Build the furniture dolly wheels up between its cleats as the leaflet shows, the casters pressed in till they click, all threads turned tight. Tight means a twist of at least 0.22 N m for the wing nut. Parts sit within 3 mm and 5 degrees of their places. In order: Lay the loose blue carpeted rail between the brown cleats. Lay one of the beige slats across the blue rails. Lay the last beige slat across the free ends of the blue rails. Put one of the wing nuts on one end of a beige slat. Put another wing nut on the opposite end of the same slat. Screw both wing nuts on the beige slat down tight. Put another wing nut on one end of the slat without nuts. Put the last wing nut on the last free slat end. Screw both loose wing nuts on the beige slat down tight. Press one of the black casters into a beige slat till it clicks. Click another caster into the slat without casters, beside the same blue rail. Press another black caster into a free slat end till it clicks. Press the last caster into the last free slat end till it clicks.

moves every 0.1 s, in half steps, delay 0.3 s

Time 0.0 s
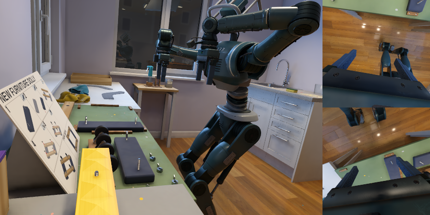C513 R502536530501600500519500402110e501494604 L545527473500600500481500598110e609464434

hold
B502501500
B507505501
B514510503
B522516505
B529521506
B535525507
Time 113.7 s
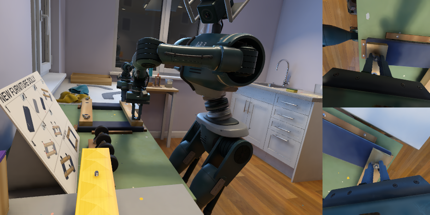C513 R447584597500600500559500581017e513500620 L478584505500600500401500483018e489504435

R499500497500568500500
R499500497500554500500
R499500497499536502500
R499500497499518502500
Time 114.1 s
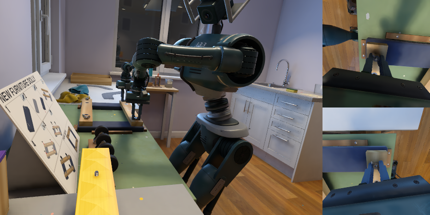C513 R447584597500600500589500545017e513500620 L478584505500600500401500483018e489504435

hold
hold
R499500497498514499500
R499500497498532499500
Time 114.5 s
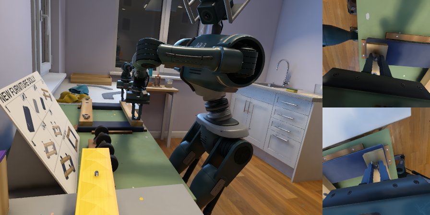C513 R447584597500600500597500523017e513501620 L478584505500600500401500483018e489504435

R499500497500550500500
R499500497500564500500
R499500497500570500500
R498500499500570500500
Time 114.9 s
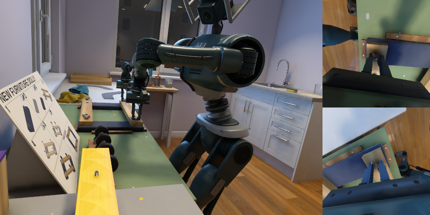C513 R448584597500600500600500507017e513501620 L478584505500600500401500483018e489504435

R500500500499556502500
R500500500500538500500
R500500500500522500500
hold
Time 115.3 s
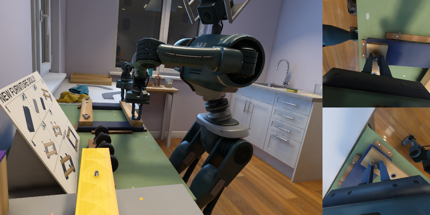C513 R448584597500600500591500459018e513500620 L478584505500600500401500483018e489504435

hold
R500500500500504500531 L500498500500502500531
hold
hold
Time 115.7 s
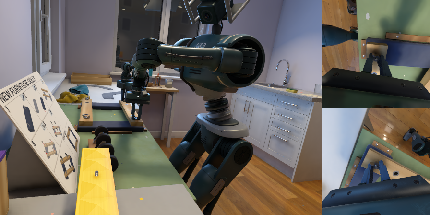C513 R448584597500600500586500449018e513500620 L478584505500600500401500483018e489504435

hold
hold
hold
hold
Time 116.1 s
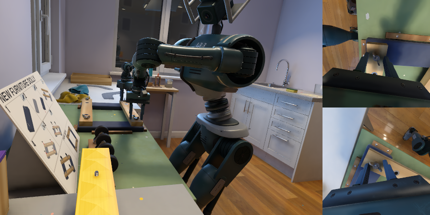C513 R448584597500600500585500448043e513500620 L478584505500600500401500484046e489504435

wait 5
R500476500 L500478500
R499450497 L501450498
R501434482500492500500 L506426485
R501434462498482499500 L511416467
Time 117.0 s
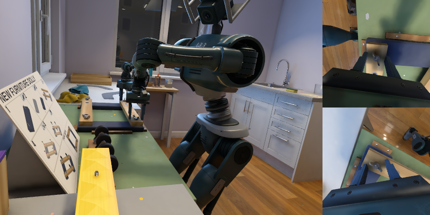C513 R448584597500600500585500448049e513500620 L478583505500600500401500484049e489504435

R501454441500474500500 L518430439
R501480425500468500500 L525454413
R500492418501464498500 L530478400
R501494416501462498500 L532488397
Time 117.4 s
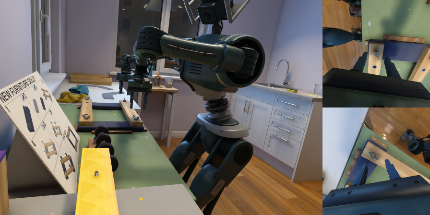C513 R447572593500600500588500453049e515499621 L479569501500600500401500484049e490496429

R501496416500462500500 L532494397
R501496416500462500500 L531494394
R500494413500462500500 L531494394
R500494413500462500500 L531494394e570490406
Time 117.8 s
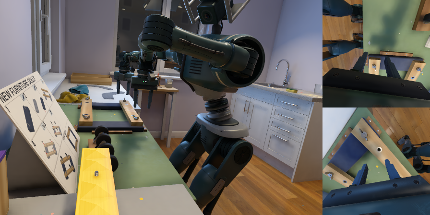C513 R448568573500600500598500481049e508501619 L486562478499600501401499484049e495490408

R501494416500462500500 L533492395e580492409
R501496416500462500500 L533492395e591494415
R500496413498462499500e438514459 L533494395
R500494413500462500500e437508453 L531492394
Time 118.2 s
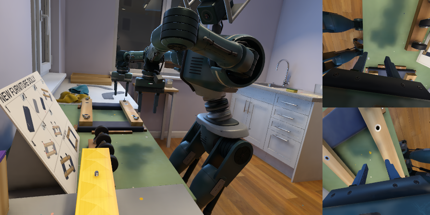C513 R448567555500600500599500511049e496506614 L493561455499600501401499484049e508488387

R499492415499462502500e440510448 L531492394499500497500
R502494414500462500500 L533492395
R502496414500462500500 L531492403
R499496415500462500500 L529494411
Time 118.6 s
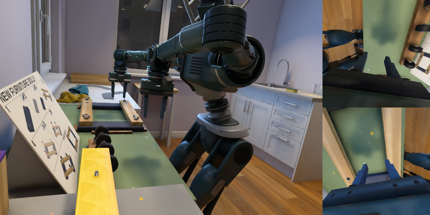C513 R448566536500600500592500539049e482509605 L500559433499600501401499484049e531488369

R499494415500462500500 L522496432
R501494416500464500500 L513496457
R501496416500464500500 L504498480
R502496414498462499500
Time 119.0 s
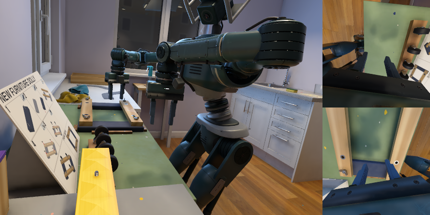C513 R448565517500600500577500563049e470512591 L506557412500600501401500484049e556493360

R502494414498462499500
R501494416500462500500 L500500500
R499494415499462502500
R500494413499462502500
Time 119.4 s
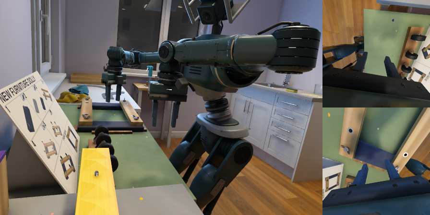C513 R448564498500600500556500583049e460514575 L507557409500600500401500484049e563495359

R502494414500462500500
R501494416500462500500
R499494415500462500500
R500496413497462501500
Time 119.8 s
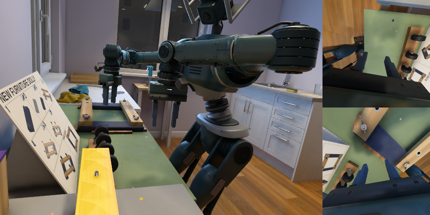C513 R449563480500600500530500595049e455514556 L507557409500600500401500484049e563495359

R502494414497462501500
R501494416500462500500
R501494416500464500500
R501500420499466502500
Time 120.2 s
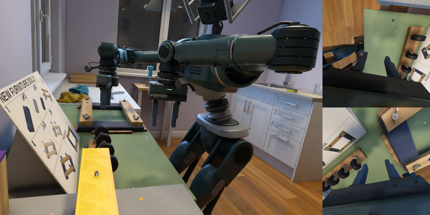C513 R449562461500600500502500600049e455512538 L507557409500600500401500484049e563495359

R500520434499470502500
R500540450500476500500
R500544470498486499500
R500536488
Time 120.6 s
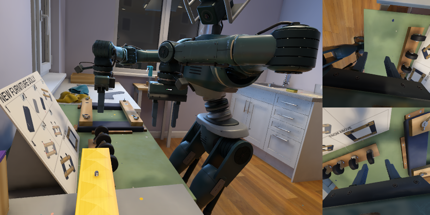C513 R449561443500600500475500597049e458510519 L507557409500600500401500484049e563495359

R498522499499500502500
hold
hold
hold
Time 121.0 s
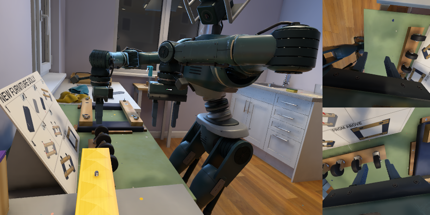C513 R449570438500600500466500594049e462513512 L507557409500600500401500484049e563495359

R500500500
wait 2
R500518500
R498536499500498500500
R498546499
R500546500
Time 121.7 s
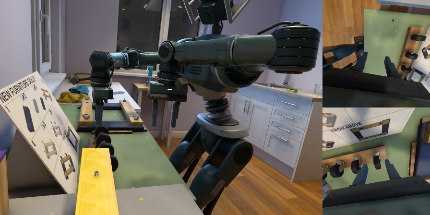C513 R449570438500600500467500594049e462514512 L507557409500600500401500484049e563495359

R499548502
R497548501500500500493
R500540500
R500528500
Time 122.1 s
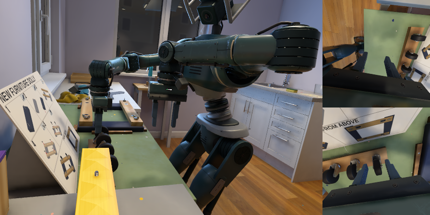C513 R449579438500600500466500594049e463518511 L507557409500600500401500484049e563495359

R500514500
R500506500
hold
R500500500500500500471
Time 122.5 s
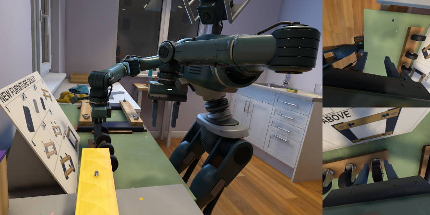C513 R449588438500600500466500594042e464522511 L507557409500600500401500484049e563495359

hold
hold
hold
hold
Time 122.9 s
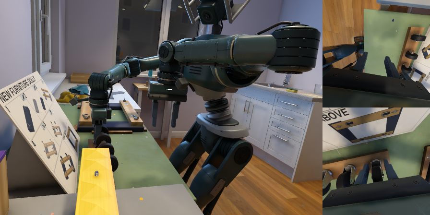C513 R449588438500600500466500594041e465522510 L507557409500600500401500484049e563495359

hold
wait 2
R500474500
R499448502500498500500
R495426513500494500500
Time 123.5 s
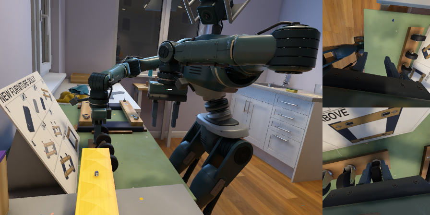C513 R449588438500600500466500594026e465522510 L507557409500600500401500484049e563495359

R490416531500490500500
R477430558500482500500
R468454583501472498500
R460478597501468498500
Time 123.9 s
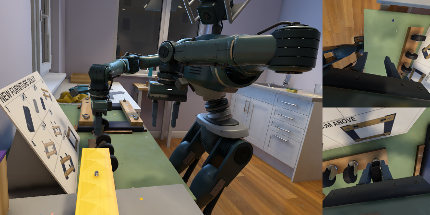C513 R448581438500600500465500594026e462518513 L507557409500600500401500484049e563495359

R459488598501466498500
R461494599501466498500
R460494601500466500500
R460494601500466500500
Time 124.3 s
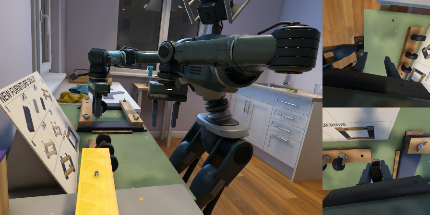C513 R443568452500600500450500587026e456512529 L507557409500600500401500484049e563495359

R459494598500464500500
R458496600503464499500
R460494601503466499500
R460494601500466500500
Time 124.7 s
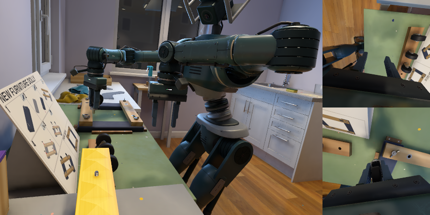C513 R433566477500600499427500569026e454511549 L507557409500600500401500484049e563495359

R461494599500466500500
R461496599500466500500
R458494600500464500500
R458494600501464498500
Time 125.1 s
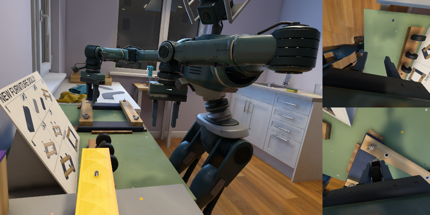C513 R425565496500600500413500550026e457510567 L507557409500600500401500484049e563495359

R459494598503466499500
R459494598502466501500
R460492601499464502500
R460492601500464500500
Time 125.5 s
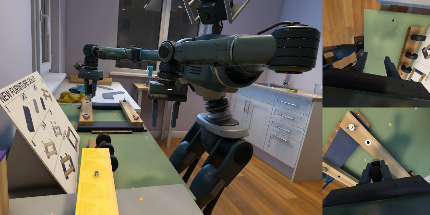C513 R415564521500600499403501523026e462509580 L507557409500600500401500484049e563495359

R461494599500466500500
R461496595502466501500
R462500589502468501500e507492508
R469518572500474500500e502500501
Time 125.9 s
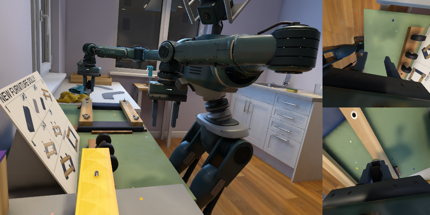C513 R406563543500600499400500497026e467508587 L507557409500600500401500484049e563495359

R479540555500480500500e498506499
R488546530e499514497
R494534510502496501500
R500518500
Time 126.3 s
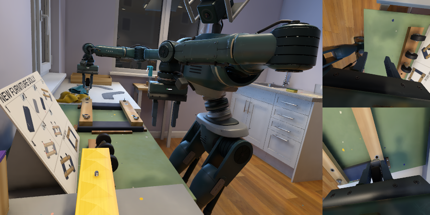C513 R398564562500600499403500474026e468507589 L507557409500600500401500484049e563494359

hold
R500500500
hold
hold
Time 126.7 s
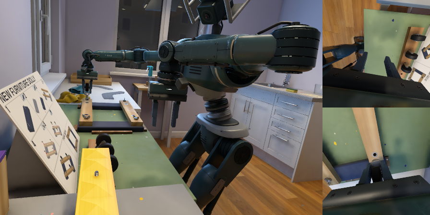C513 R396572566500600500405500469026e468509589 L507557409500600500401500484049e563495359

hold
R506512490
R510524483
R508528486
R504522493
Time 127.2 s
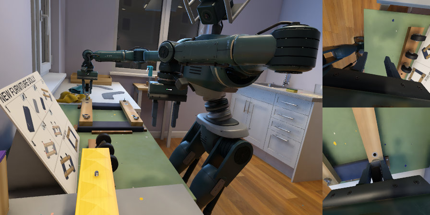C513 R397572566500600500405500469026e468509589 L507557409500600500401500484049e563495359

R502522497
R500520500
hold
R500502500
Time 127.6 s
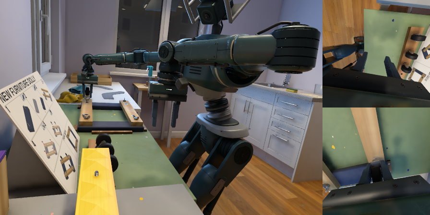C513 R398578563500600500405500469026e468511589 L507557409500600500401500484049e563495359

hold
hold
R500508500
R500518500
R500522500
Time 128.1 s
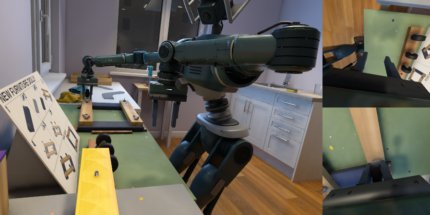C513 R398580563500600500405500469026e468512588 L507557409500600500401500484049e563495359

R500522500
R500528500
R500534500
R500534500
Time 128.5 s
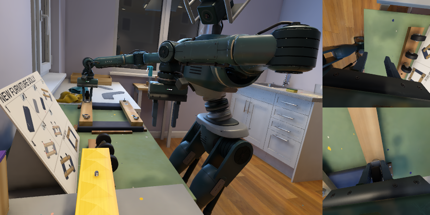C513 R398582563500600500405500469026e468513588 L507557408500600500401500484049e563495359

hold
hold
R500522500
R500512500
R500504500
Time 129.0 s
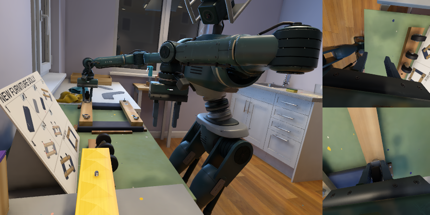C513 R398582563500600500405500470026e467514587 L508557408500600500401500484049e563495359

R500496500
R500494500
hold
hold
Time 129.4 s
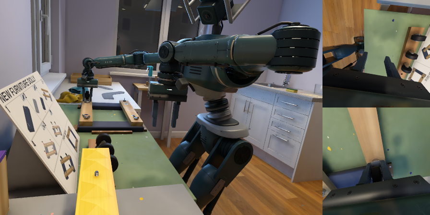C513 R398582563500600500405500469026e468514588 L507557409500600500401500484049e563495359

R498494499500500500520
hold
R500496500
hold
hold
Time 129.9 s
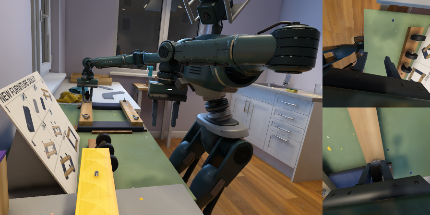C513 R398582563500600500405500470033e468514588 L507557409500600500401500484049e563495359

hold
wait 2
R500482500
R500462500
R500442500
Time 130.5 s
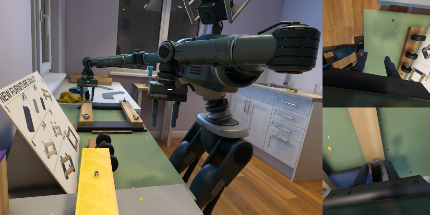C513 R398582563500600500405500469046e468513588 L507557409500600500401500484049e563495359

R501432498
R500430500
R502438501
R500454500
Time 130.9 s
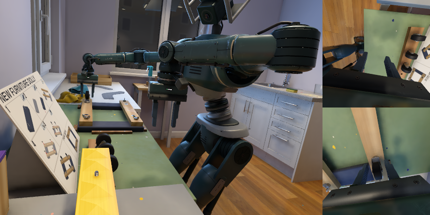C513 R398574563500600500405500469046e468511589 L507557409500600500401500484049e563495359

R500470500
R500486500
R500496500
hold
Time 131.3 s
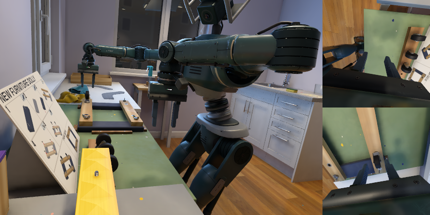C513 R398561563500600500405500470046e468506590 L507557409500600500401500484049e563495359

hold
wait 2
B500503500
B499507500
B499513500
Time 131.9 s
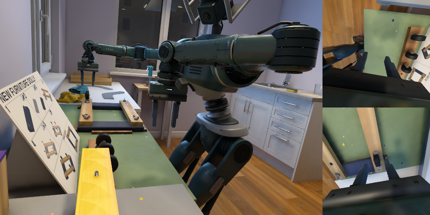C513 R398559563500600500405500470046e468506590 L507557409500600500401500484049e563495359

B498518500
B497523499
B496527499
B496530499
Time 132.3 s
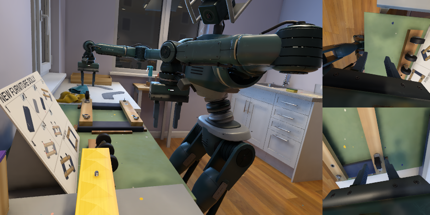C513 R399559560500600500405500470046e469506587 L509557405500600500401500484049e564495356

B496533500
B496535500
B495536499
B495536499
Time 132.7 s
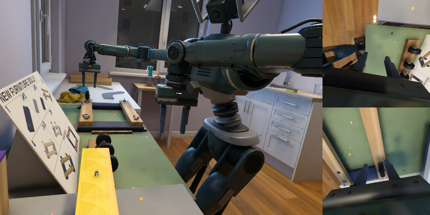C513 R405559549500600500405500470046e474506577 L514557394500600500401500484049e569495346

B496536499
B496534500
B496532500
B496529500
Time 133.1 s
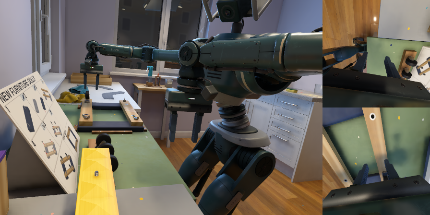C513 R412559535500600500405500470046e481506563 L520557380500600500401500484049e575495332

B497526499
B497522499
B498517500
B498512500
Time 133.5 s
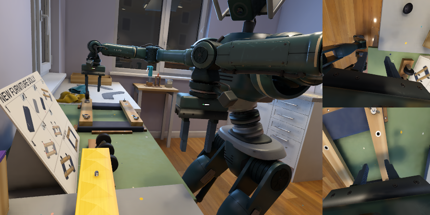C513 R418559522500600500405500470046e487506550 L526557367500600500401500485049e581495319

B499506500
hold
hold
R502478497500502500500
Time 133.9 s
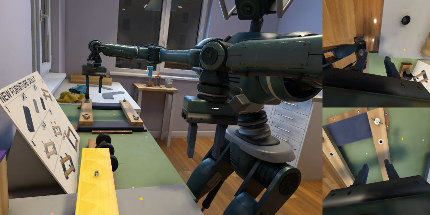C513 R421559516500600500405500470046e491506543 L529557361500600500401500485049e584495311

R505456487500506500504
R513460464500516500500
R521480441500526500500
R525496427500534500500
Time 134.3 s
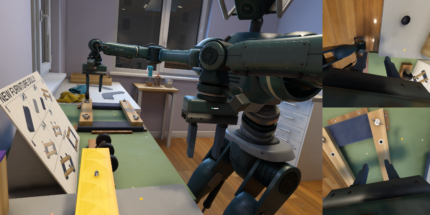C513 R421556516500600500404500471046e491505543 L529557361500600500401500485049e584495311

R528506422500536500500
R530512418500538500500
R529512415500538500500
R530512416498538499500
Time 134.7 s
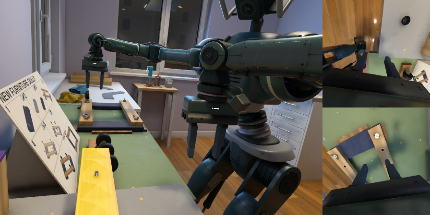C513 R426552503500600500400500492050e490504542 L529557361500600500401500485049e584495311

R530512416498540499500
R530512416500540500500
R528510417500538500500
R530510418500538500500
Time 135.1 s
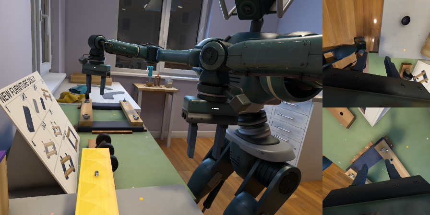C513 R432555484500600500402500520050e487505537 L529557361500600500401500485049e584495311

R530512418500540500500e481502455
R530512418500540500500e482500454
R529510415498538499500
R529510415498538499500
